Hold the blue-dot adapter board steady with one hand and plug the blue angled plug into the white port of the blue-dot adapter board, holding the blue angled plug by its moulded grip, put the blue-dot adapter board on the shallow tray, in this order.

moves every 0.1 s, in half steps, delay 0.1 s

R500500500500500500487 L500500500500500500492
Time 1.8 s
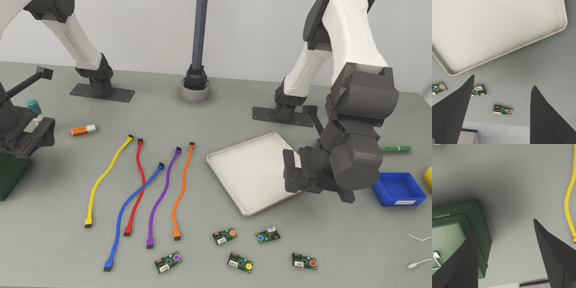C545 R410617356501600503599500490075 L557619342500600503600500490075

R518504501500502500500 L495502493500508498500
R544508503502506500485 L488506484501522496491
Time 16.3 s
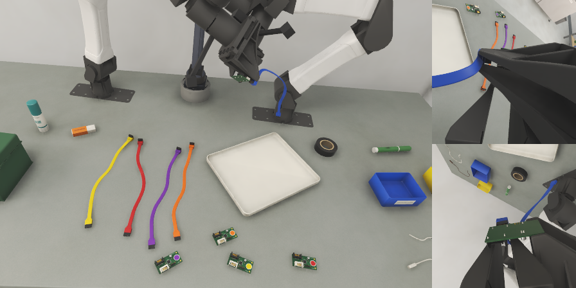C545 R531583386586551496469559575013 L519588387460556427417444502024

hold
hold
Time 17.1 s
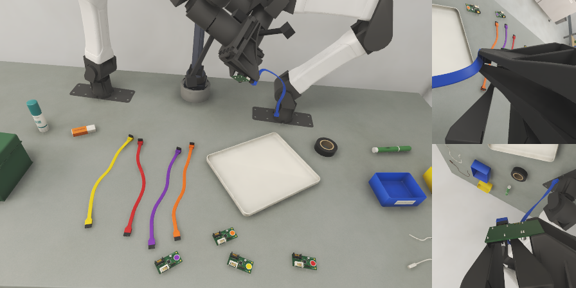C545 R531583386586551496469559575013 L519588387460556427417444502024

R494492499
R494490499498498500500
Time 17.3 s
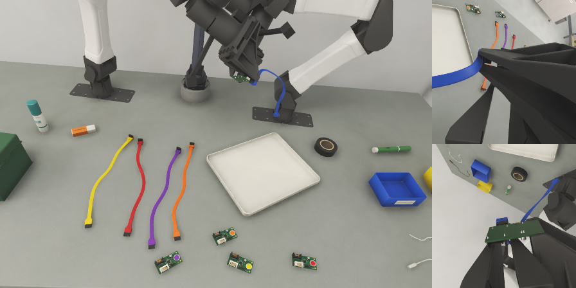C545 R531583386586551496469559575013 L519588387460556427417444502024

R494492499
R494490501
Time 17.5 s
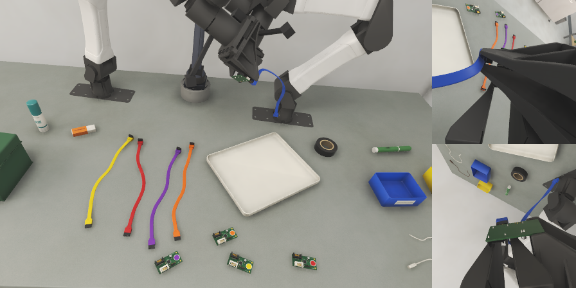C545 R530583386586551496469559575013 L519588387460556427417444502024

R494486499
R494486499496498497500
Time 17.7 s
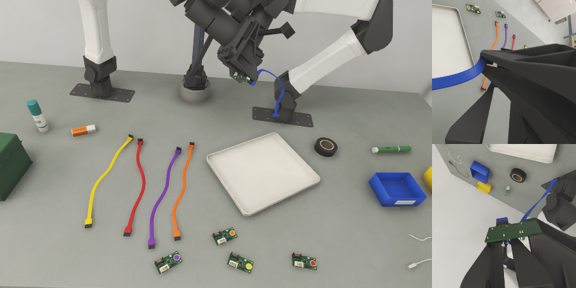C545 R530583386585552496468558575013 L519588387460556427417444502024

R494488499
R494490501498498500500
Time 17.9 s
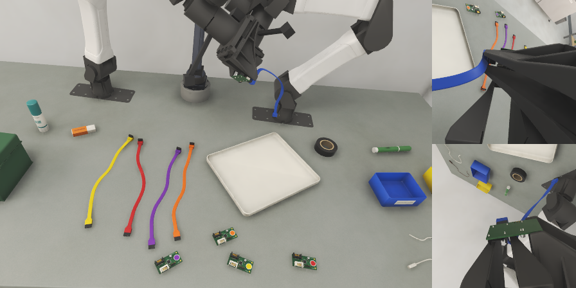C545 R529582386586551496468559574013 L519588387460556427417444502024

R494492499
hold
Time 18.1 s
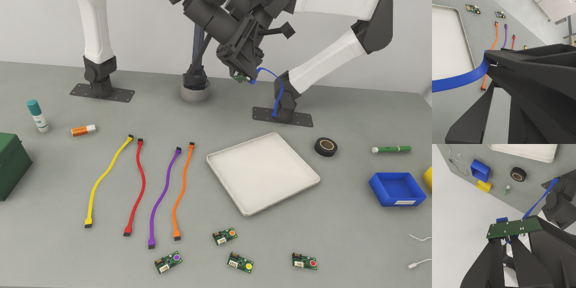C545 R529582386586552496467559574013 L519588387460556427417444502024

hold
hold
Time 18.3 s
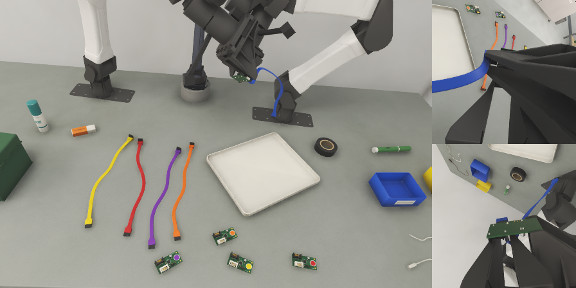C545 R529582386586552497467559573013 L519588387460556427417444502024

hold
hold
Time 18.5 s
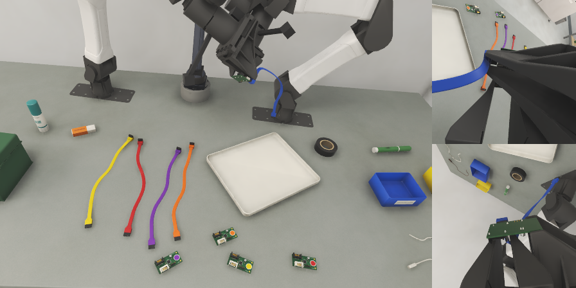C545 R529582386586552497467559574013 L519588387460556427417444502024

R482474487494508497500 L523514496502494490500
R468454475489514494500 L546532491503488480500
R455438463485520494500 L566546490504484472500
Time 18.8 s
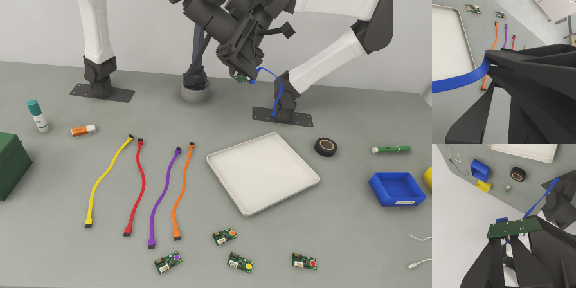C545 R529582386586552496468559574013 L520588386461556427417444502024

R445420451481526491500 L587558489508478465500
R436410445480530489500 L599566489509476459500
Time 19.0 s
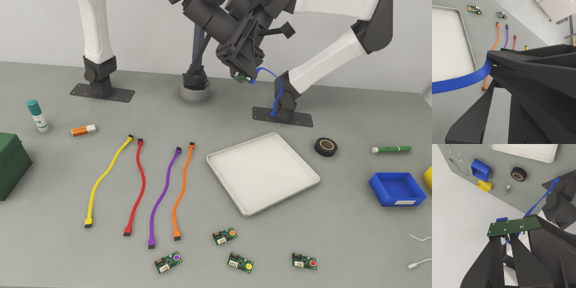C545 R529582385586551495468560573013 L521588386462556426416446502024

R427400440476534488500 L611572491509472455500
R415386436474536488500 L621576491512470451500
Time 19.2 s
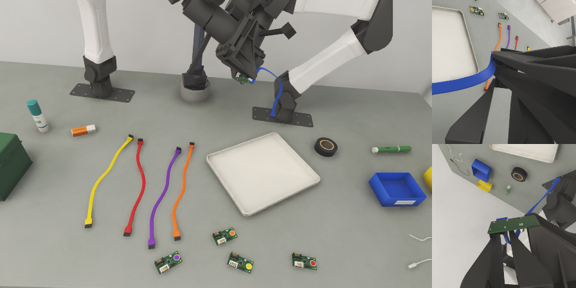C545 R529581385586551494469560573013 L522588386463556426415447501024

R404374428472540487500 L635582491512466447500
R396368425470544485500 L645588491515464444500
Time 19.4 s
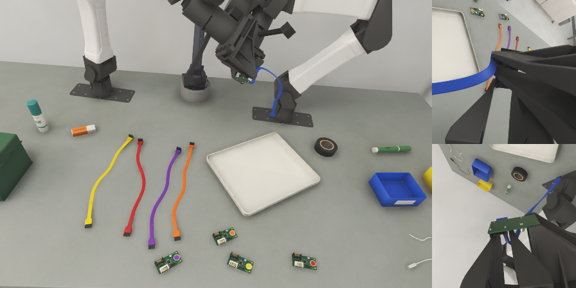C545 R528581385586551494469561573013 L522588385464555425415448502024

R391364422468546485500 L653590492517462442500
R391364422 L655594492
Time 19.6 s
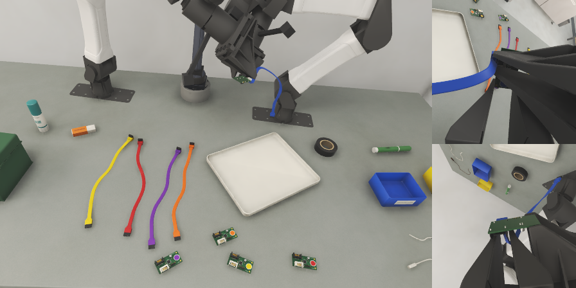C545 R528581385586550494470561573013 L522587385465555424415448502024

hold
hold
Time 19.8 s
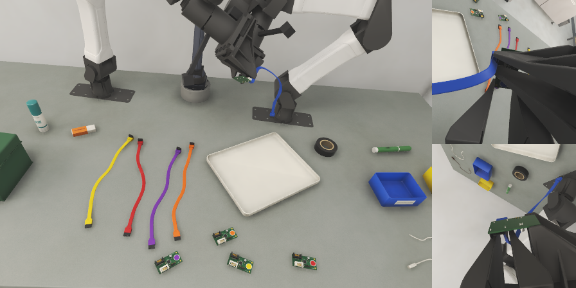C545 R528581385587550493470562573013 L522587385465555424414448502024

R413388438475538490500 L620580497517470454500
R433412453483528493500 L587568498517480468500
R448436468489520494500 L557550501515486480500
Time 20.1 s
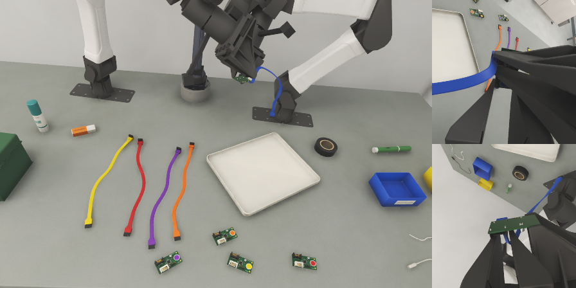C545 R528581385587550494470561573013 L522587385465555424415448502024

R468460483492510497500 L528528500509494491500
R484482499498502500500 L500502502505500505500
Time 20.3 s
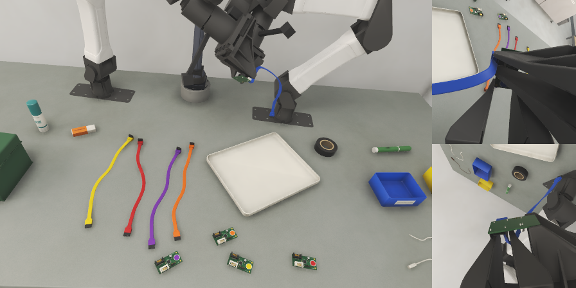C545 R528581386586550495469561573013 L521588386463556426415447502024

R498502514504496503500 L477482502502506514500
R496502510 L482484501
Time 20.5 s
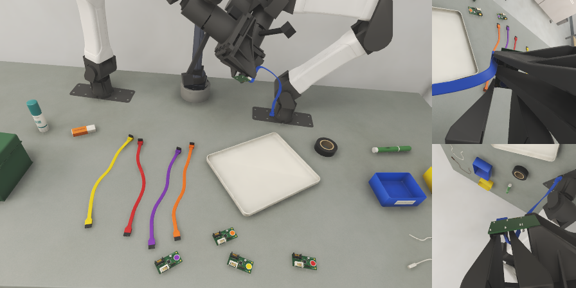C545 R529581386587550495469561573013 L520588387461556427416445502024

R493496503502500502500 L490488496499502506500
R494498499
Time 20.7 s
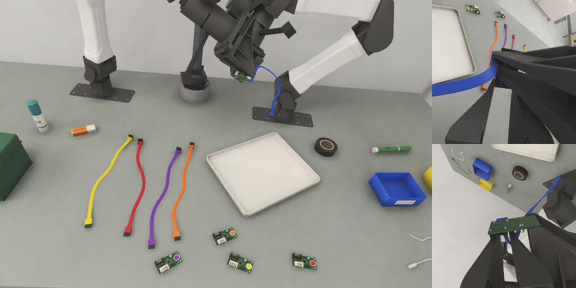C545 R528581386586550496469560573013 L520587387460556427417444503024

L494494497
hold
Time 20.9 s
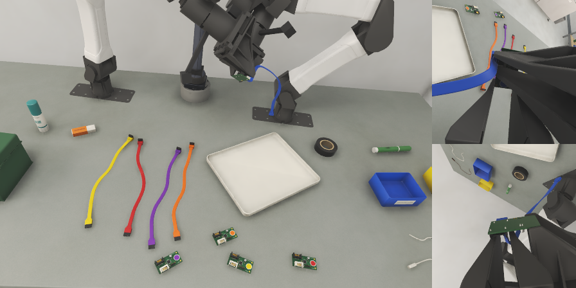C545 R528581386586550495469560573013 L520587386460556427417444503024

hold
R499500504500500500510
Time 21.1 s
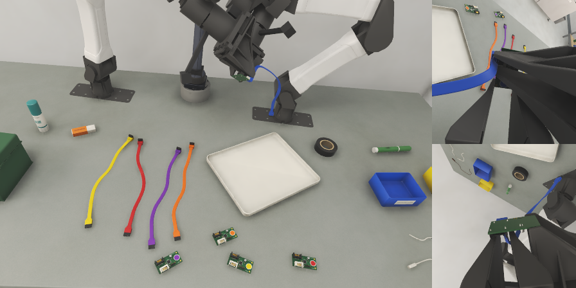C545 R528581386586550495469560573013 L520587386460556427417444503024

R497500504500500500508
R496500499
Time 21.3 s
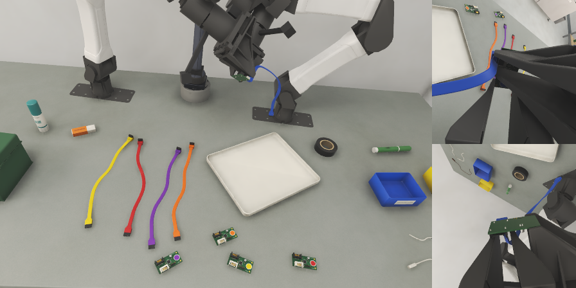C545 R528581386586550495469561573022 L520587386460556428417444503024

hold
R499502506502498500500
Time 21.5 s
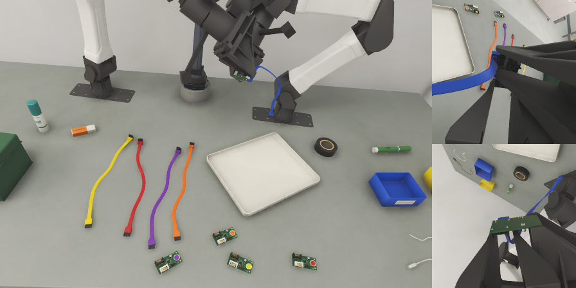C545 R528580386586550495469561573021 L519587386459556428418444503024

R494496509
R488490512
R474476510
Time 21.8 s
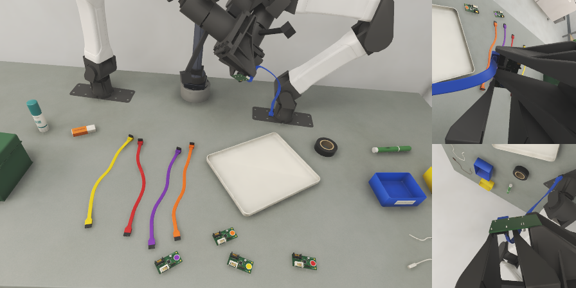C545 R528580386587550495469561573021 L519587386459556428418444503024

R462464510 L499494496500498502500
R440458507 L501496484500490502500
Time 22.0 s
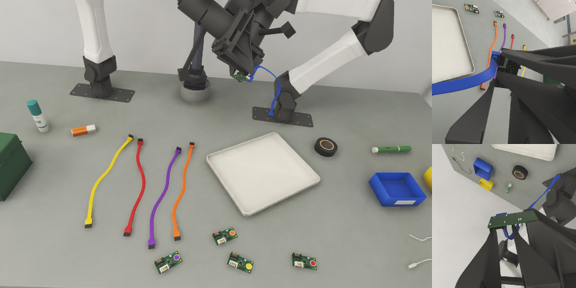C545 R526579387586550495469560573021 L519587386459556428418444503024

R421456502 L505496468498480502500
R406468503 L512498449498470502500
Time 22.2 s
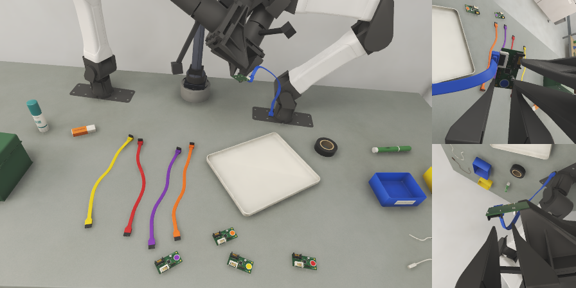C545 R521576388586551496468560574021 L520587385461556427417444501024

R398486506 L516498436500462502500
R393502511500500502500 L519496430500456502500
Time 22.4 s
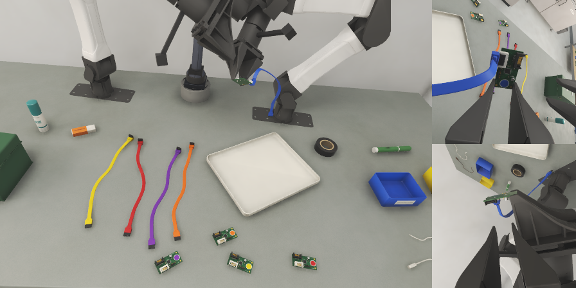C545 R513571388587550495469561573021 L521587381468555423418443494024

R395506512 L519496428500456500500
R403506513 L521498430500456500500
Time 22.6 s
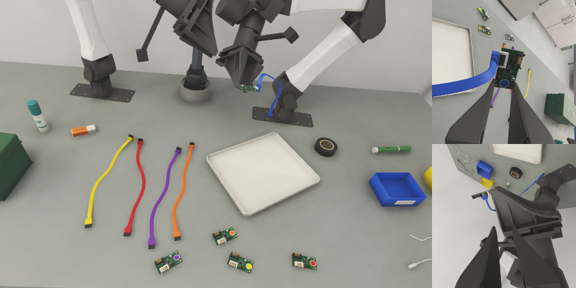C545 R503571388586550495469561573021 L523587375479555420420443482024

R413504511 L523502429500456500500
R431502511 L521506430502458500500
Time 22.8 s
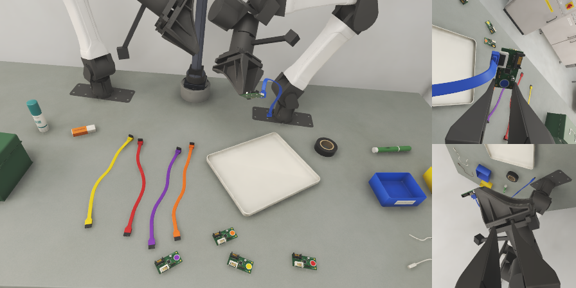C545 R494572389586550495469561573021 L525588368491556418423444470024

R448502510 L521516432506460501500
R470502507 L517542446517470505500
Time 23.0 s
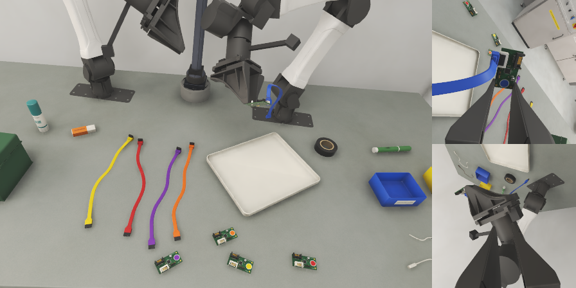C545 R487572390586550495469561573021 L527588362503556417428444459024

L512570463529482511500
R495502503 L510586477538494514500
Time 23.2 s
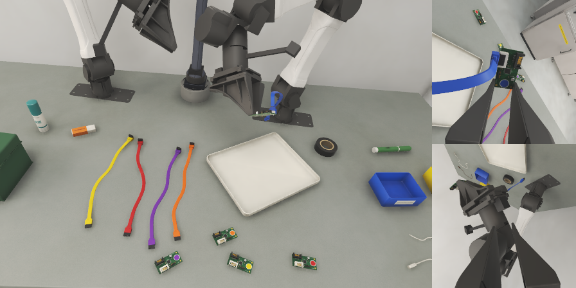C545 R483572391586550495469561573021 L529592357511560421433446449024

L506592485540500514500
L506596491542502515500
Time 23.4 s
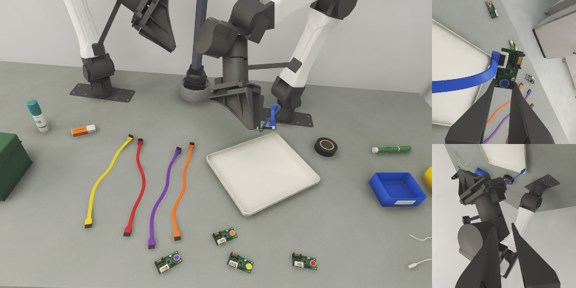C545 R483572391586550495469561573021 L529599355511569429437449441024

L505598493542502515500
L507600493542502515500
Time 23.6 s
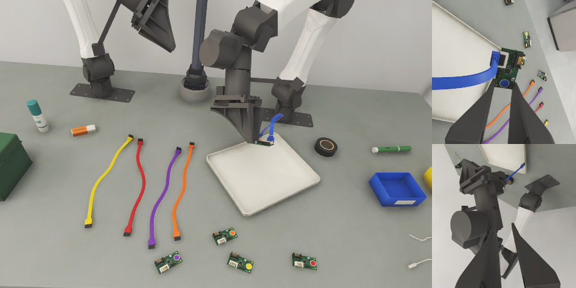C545 R483572391586550495469561573021 L530608354507579439439455435024

L507598493540504514500
L507596493539504512500
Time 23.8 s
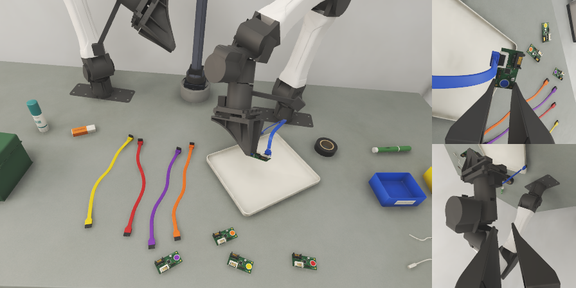C545 R483572391586550495469561573021 L531617353503587450441461429024

L507592491533504511500
L505580493525502508500
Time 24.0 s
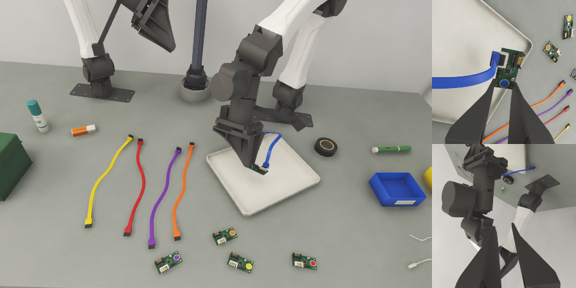C545 R483572391586550495469561573021 L531626352498592462441468426024

L505564497517500505500
L500542498
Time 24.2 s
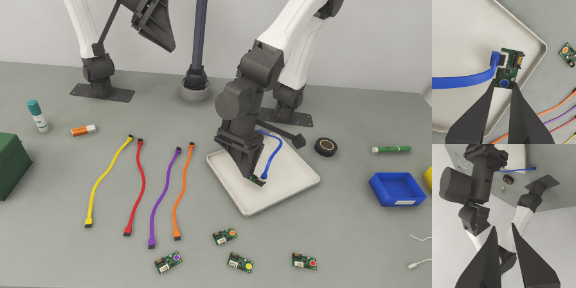C545 R483572391586550495469561573021 L532634352495595470442473423024

L500526500
L500520500
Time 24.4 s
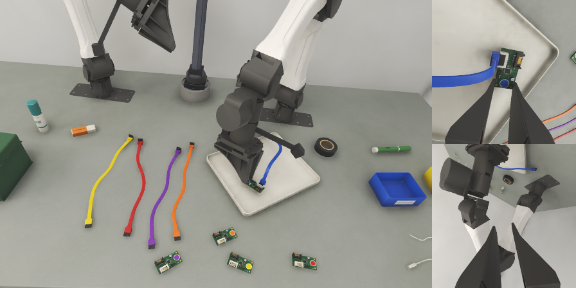C545 R483572391586550495469561573021 L532638352495596474442475422024

L504518499
hold
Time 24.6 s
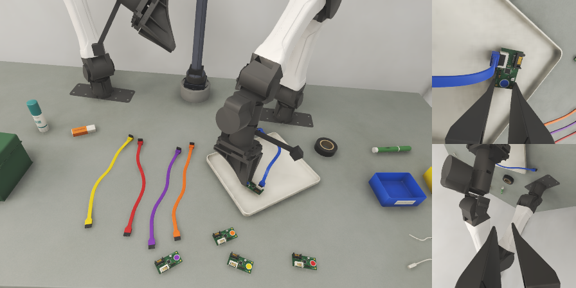C545 R483572391586550495469561573021 L531639352494596473442475422024

hold
hold
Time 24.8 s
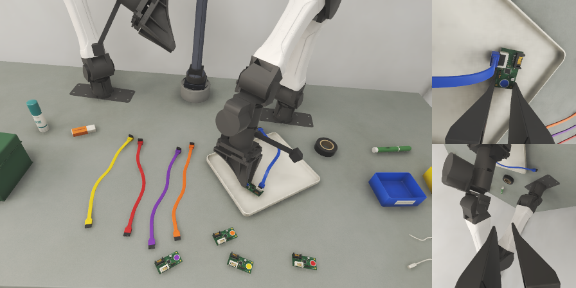C545 R483572391586550495469561573021 L532641351495596474442475422024

hold
L501484506498504500500
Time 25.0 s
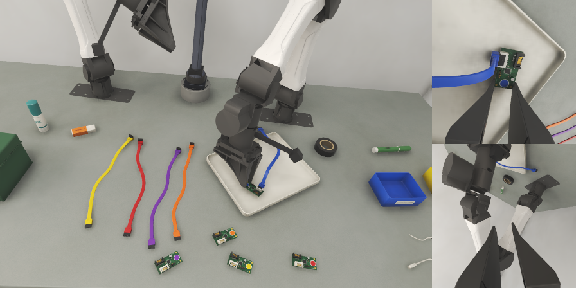C545 R483572391586550495469561573021 L532641351495596474442475422024

L504460515496506497500
L507426521494508497500
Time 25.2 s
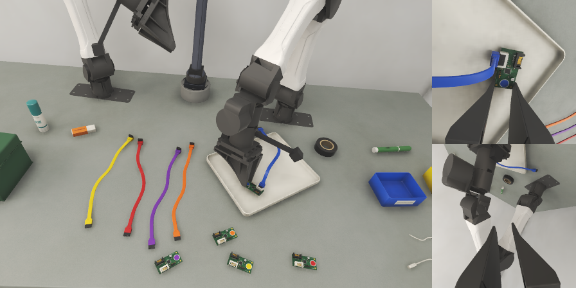C545 R483572391586550495469561573021 L532639352495596473441475423024

L506404527493512495500
L504388527491514494500
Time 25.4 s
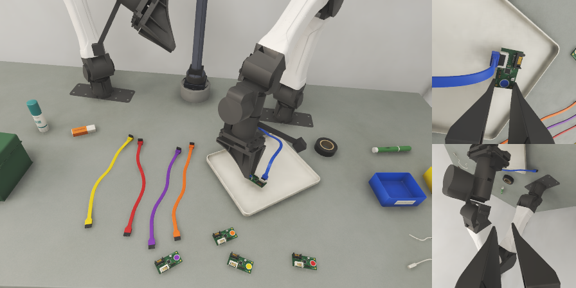C545 R483572391586550495469561573021 L533632354495596472439475425024

L504386529491514494500
L505388529491512494500
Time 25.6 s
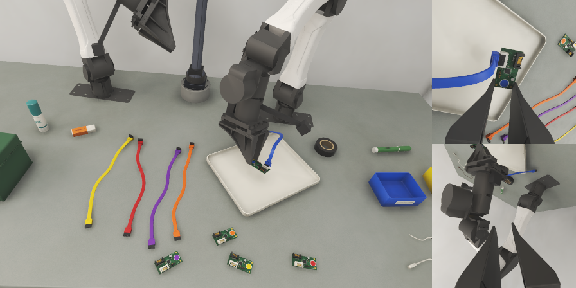C545 R483572391586550495469561573021 L533622357495595469435474429024

L508390528491512493500
L500398514487518490500
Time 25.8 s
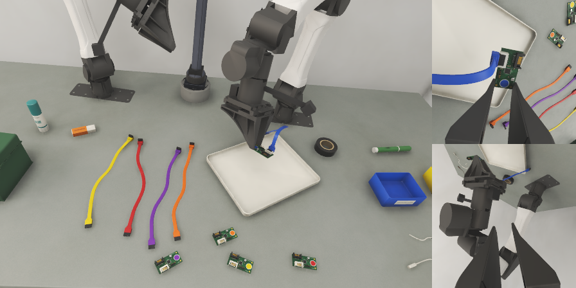C545 R483572391586550495469561573021 L533612360496594467432473432024

L488412496483524489500
L479440478484524487500
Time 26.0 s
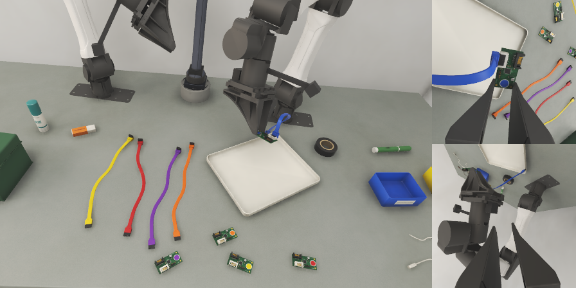C545 R483572391586550495469561573021 L533603361497593464427473437024

L475464468485522490500
L477482468487518490500
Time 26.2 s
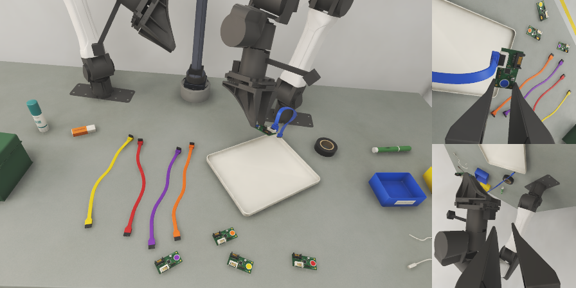C545 R483572391586550495469561573021 L531598358497591459422473444024

L482490475491514493500
L488492484
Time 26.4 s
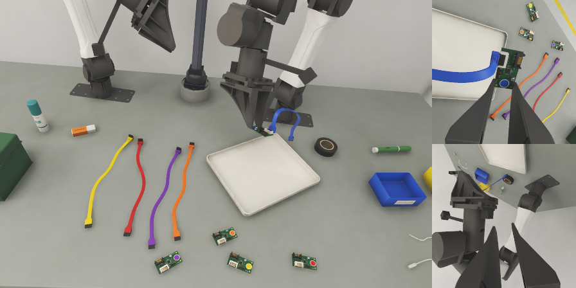C545 R483572391586550495469561573021 L529597356497590457418473450024

L491494491496504499500
hold
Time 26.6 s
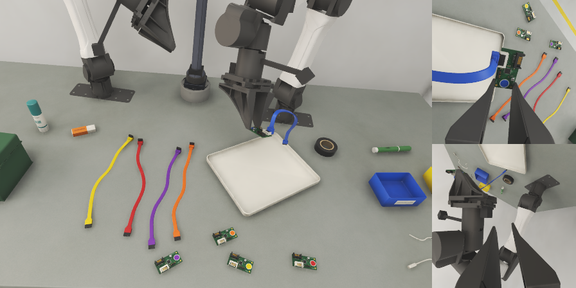C545 R483572391586550495469561573021 L528597355497590456417474451024

hold
hold
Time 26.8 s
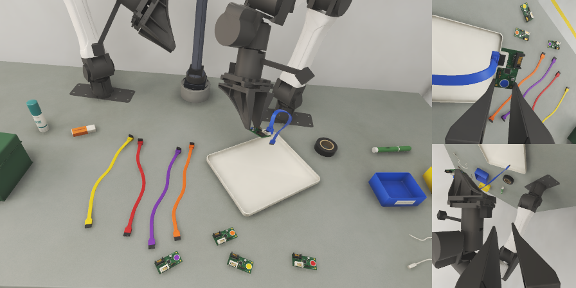C545 R483572391586550495469561573021 L528597354497589455417473452024

hold
hold
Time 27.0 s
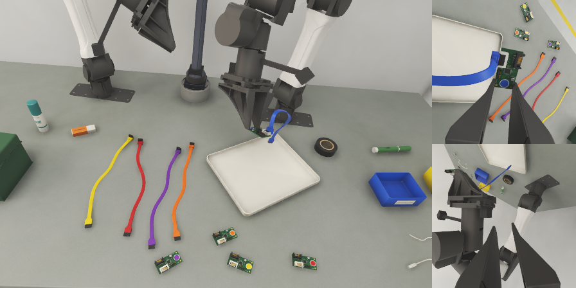C545 R483572391586550495469561573021 L528597354497589455417473452024

hold
hold
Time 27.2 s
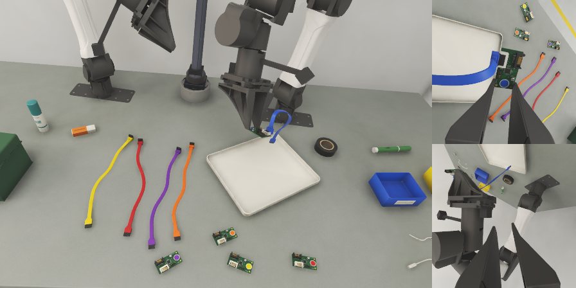C545 R483572391586550495469561573021 L528597354497589455417473452024

hold
hold
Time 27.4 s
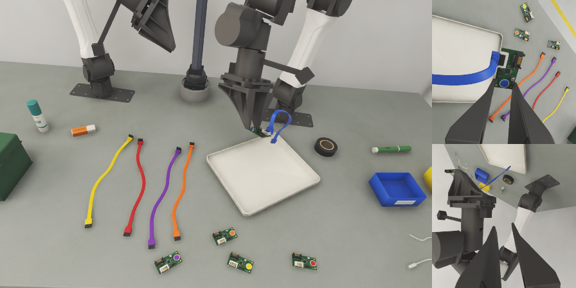C545 R483572391586550495469561573021 L528597354497589455417473452024

hold
hold
